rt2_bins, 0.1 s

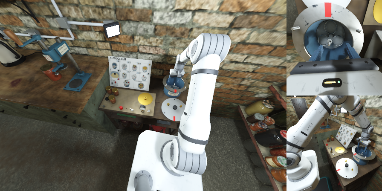R 652 17 154, 0 0 -100, -16 99 0, 72. Camera -6 164 789, 57 12 -82, 21 -98 0

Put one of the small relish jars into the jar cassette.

0 122 149 134 128 128 128 85
